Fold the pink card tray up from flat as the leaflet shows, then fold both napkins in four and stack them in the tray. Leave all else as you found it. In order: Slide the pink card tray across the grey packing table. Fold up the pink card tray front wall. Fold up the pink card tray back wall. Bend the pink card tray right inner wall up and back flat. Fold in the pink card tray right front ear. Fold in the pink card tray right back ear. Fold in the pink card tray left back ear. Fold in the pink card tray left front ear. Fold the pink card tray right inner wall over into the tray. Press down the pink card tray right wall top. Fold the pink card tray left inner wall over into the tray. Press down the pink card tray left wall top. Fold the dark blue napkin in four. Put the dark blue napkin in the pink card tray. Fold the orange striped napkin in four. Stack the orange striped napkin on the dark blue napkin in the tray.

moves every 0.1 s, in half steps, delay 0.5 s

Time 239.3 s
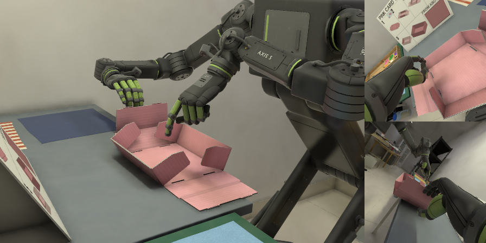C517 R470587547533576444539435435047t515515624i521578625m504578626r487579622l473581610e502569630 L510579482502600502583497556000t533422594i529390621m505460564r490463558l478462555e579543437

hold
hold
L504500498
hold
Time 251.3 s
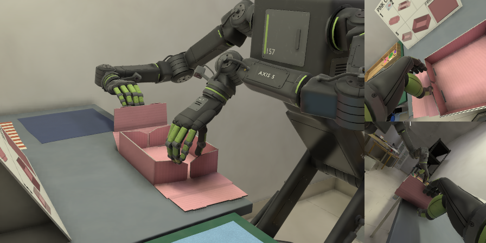C517 R470589546534574442538433436047t515515624i521578625m504578626r487579622l473581610e502570629 L507591474499600500583501556053t515483624i520417625m504414625r488411621l473409609e585547436

R504502500
R506508500498502500500 Lt500510500
R508514500498506498500
R510518500498506498500
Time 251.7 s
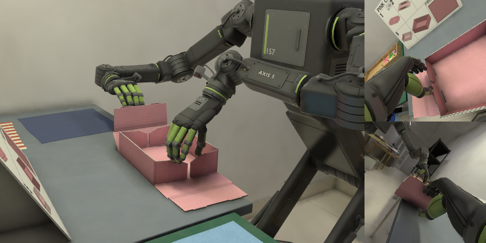C517 R470589546534574442538433436047t515515624i521578625m504578626r487579622l473581610e502570629 L507591474499600500583501556054t515483624i521416625m504413625r488411621l473409609e585547436

R510516498496506498500
R510512494
R512502488498502500500
R513494482
R513490480
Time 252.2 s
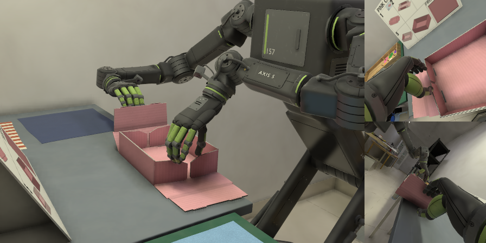C517 R471591546534574441536432436047t515515624i521578625m504578626r487579622l473581610e504571630 L507591474499600500583501556054t515484624i521416625m504413625r488411621l473409609e585547436

R513488480
R513488478
R513488478502500500500
R513490480
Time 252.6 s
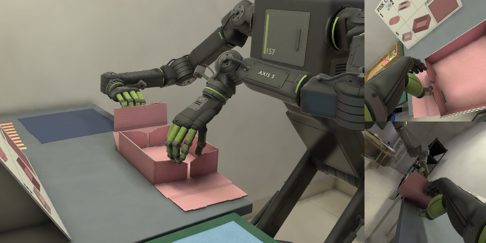C517 R473594545532572439534431436047t515515624i521578625m504578626r487579622l473581610e506573630 L507591474499600500583501556054t515484624i521416625m504413625r488411621l473409609e585547436

R513492478502500502500
R513494478
R515494478502500502500i500501500
R515496478504500502500
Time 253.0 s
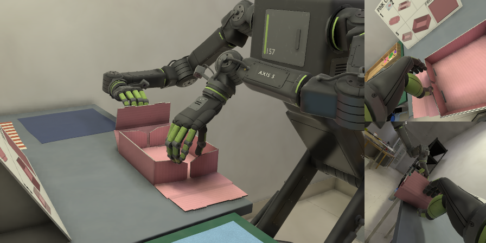C517 R475592541532572438534431437047t515515624i521577625m504578625r487579622l473581610e507574629 L507591474499600500583501556054t515484624i521416625m504413625r488411621l473409609e585547436

R515496478504500502500
R513496478504500502500i500502501
R513498478506500504500
R513498476506500504500e492494496
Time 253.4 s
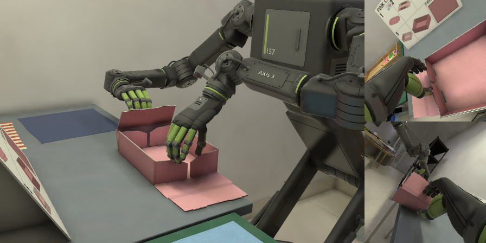C517 R478591536532573440534432435047t515515624i521577625m504578625r487579622l473581610e506575628 L507591474499600500583501556054t515484624i521416625m504413625r488411621l473409609e585547436

R515500478506500504500
R511500482506500504500
R510500486i500499499
R506500492502500502500
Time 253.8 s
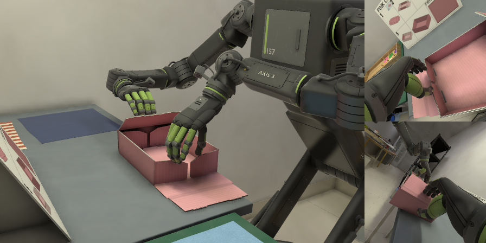C517 R480591531531575442535434434047t515515624i521578625m504578625r487579622l473581610e506575626 L507591474499600500583501556054t515484624i521416625m504413625r488411621l473409609e585547436

hold
hold
R504498498504500502500
R504500496508500504500
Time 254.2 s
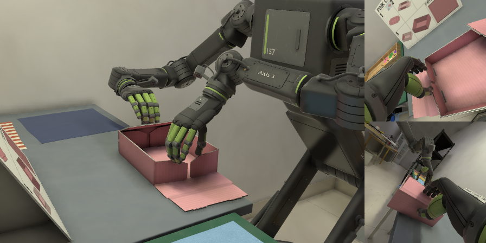C517 R483591527529579445537438431048t515515624i521579626m504577625r487579622l473581610e504574625 L507591474499600500583501556054t515484624i521416625m504413625r488411621l473409609e585547436

R504500494512500508500m501501500
R506502492516500510500
R506502492518500509500
R506502492518500509500
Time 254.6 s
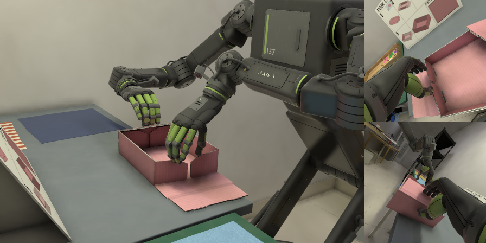C517 R483591526528579446537439430047t515515624i521578625m504577625r487579622l473581610e504574625 L507591474499600500583501556054t515484624i521416625m504413625r488411621l473409609e585547436

R506502492518500509500
R508504492518500509500m499500500
R506504494518500509500
R506506494518500509500
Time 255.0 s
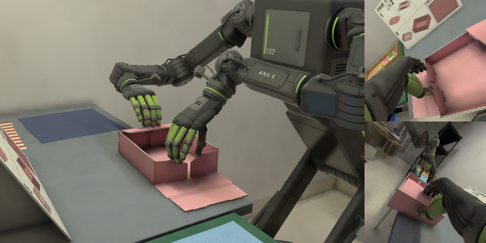C517 R483592525524585453540447425047t515515624i521578625m504578625r487579622l473581610e502572624 L507591474499600500583501556054t515484624i521416625m504413625r488411621l473409609e585547436

R506506494518500509500
R506506494518500509500
R506506494518500509500m500500501
R506506494518500509500
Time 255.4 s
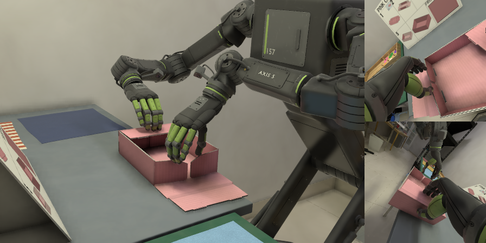C517 R484593524518592465543461419047t515515624i521578625m505578625r487579622l473581610e498569623 L507591474499600500583501556054t515484624i521416625m504413625r488411621l473409609e585547436

R506506494518500509500
R504508496518500509500
R504508496518500509500
R504508496518500509500
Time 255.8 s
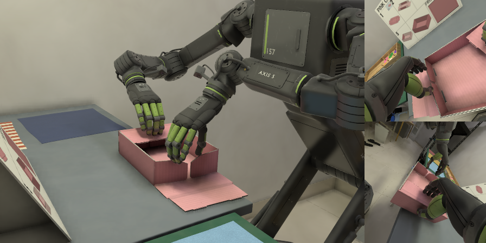C517 R484595523511597478545476414047t515515624i521578625m504578625r487579622l473581610e495567620 L507591474499600500583501556054t515484624i521416625m504413625r488411621l473409609e585547436

R504508498516500508500
R504506498510500504500
R504504500506500502500
Rt500501500
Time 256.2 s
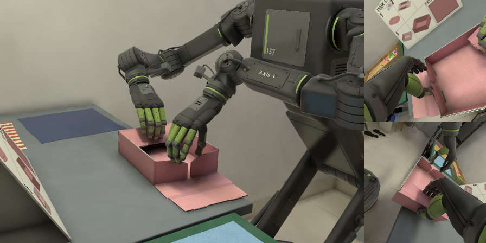C517 R485596523504600491546491412048t515515624i521578625m504578625r487579622l473581610e493564616 L507591474499600500583501556054t515484624i521416625m504413625r488411621l473409609e585547436

hold
Rt500502500m501499500
Rt500501500i500496500r500495500l500496500
R500502504m500499500
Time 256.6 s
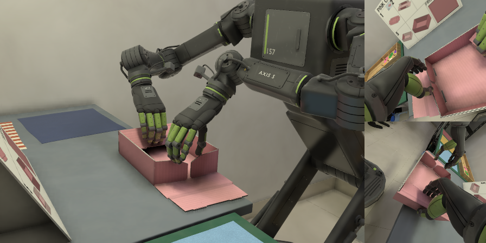C517 R485598522499600502546502411048t515515624i521578625m504578626r487579622l473581610e491563612 L507591474499600500583501556054t515484624i521416625m504413625r488411621l473409609e585547436

R500502506i500496500r500495500
R498502508498500498500t500504500i500499500r500497500l500496500
R498502508t500508499i500497500m500497499
R496502508
R496502506t500507499i500495499m500496499l500498500
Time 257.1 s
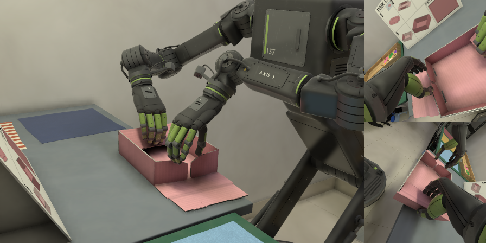C517 R485598522498600503546504411047t515515624i521576625m504578626r487576622l473578610e491563611 L507591474499600500583501556054t515484624i521416625m504413625r488411621l473409609e585547436

R498500506498500500500m500496500r500498499
R498500506i500495499r500497499l500498500
R496502508i500495500m500496500r500499500
R496502508i500495500m500496499l500498500
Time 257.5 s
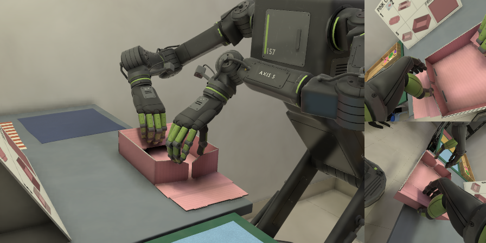C517 R485598524499600502546502411043t515518624i521575625m504578625r487573622l473574609e491563613 L507591474499600500583501556059t515489624i521415625m504413625r488411621l473409609e585547436

R496502508500500498500t500503500
R496500508t500503500m500496499l500498500
R498500508498500500500t500503500i500495499r500499500
R498500506t500503500l500498500
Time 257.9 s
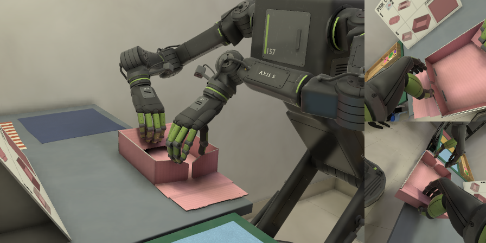C517 R484599525499600501546501411037t515522624i521573625m504576625r487572621l473572609e491563614 L507591474499600500583501556062t515491624i521415625m504413625r488411621l473409609e585547436

R498500506i500495499m500497500
Rt500503499i500495499m500497500r500499500
hold
hold
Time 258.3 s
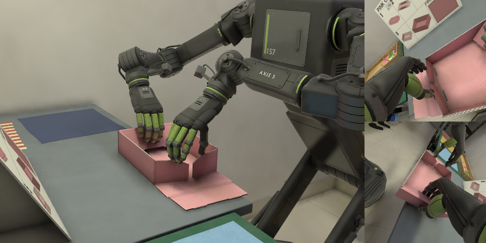C517 R483599526500600500546500411033t515525624i521573625m504574625r487572622l473570610e492563615 L507591474499600500583501556062t515491624i521415625m504413625r488411621l473409609e585547436

Rr500499500
hold
Rm500497499l500499500
Rr500499500
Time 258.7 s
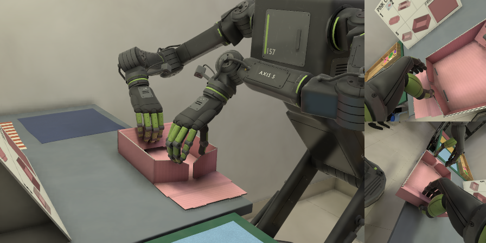C517 R483599526500600500547500411031t515526623i521571625m504573625r487571622l473569610e492563616 L507591474499600500583501556063t515492624i521415625m504413625r488411621l473409609e585547436

hold
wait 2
Rt501502500i499496500r500499500
hold
hold
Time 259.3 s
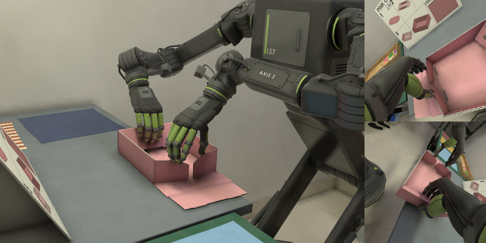C517 R483599527500600500547500411030t515527623i521571625m504572625r487570622l473568610e492563616 L507591474499600500583501556063t515492624i521415625m504413625r488411621l473409609e585547436

Rt500503500i500495499m500497500r500498500l499499500
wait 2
Rt500504499m500497499l500499500
Rr500498499
Ri500495499
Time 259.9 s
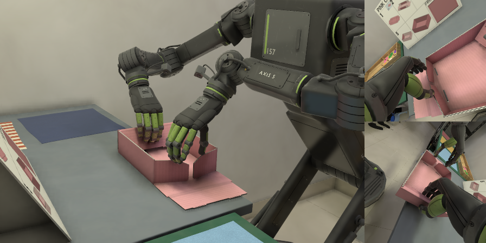C517 R483599527500600500547500412029t515527623i521570625m504572625r487570622l473568610e492563616 L507591474499600500583501556063t515492624i521415625m504413625r488411621l473409609e585547436

Rt501505499
Rt501506499i500494499m500497500r500499500
Rt501507498
Rt501509498i500493499m500496499l500499500
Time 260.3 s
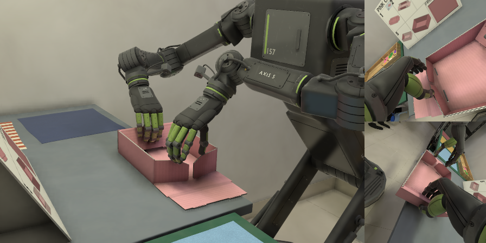C517 R483599527500600500547500412028t515527624i521569625m504571625r487569622l472567610e492563616 L507591474499600500583501556063t515492624i521415625m504413625r488411621l473409609e585547436

Rt501510498r500499500
Rt501511498i499492499m501496499r500498500l500499500
Rt501512497i499492498m501496499l500499500
Rt501513496i499491498m500495499r500498499l500498500
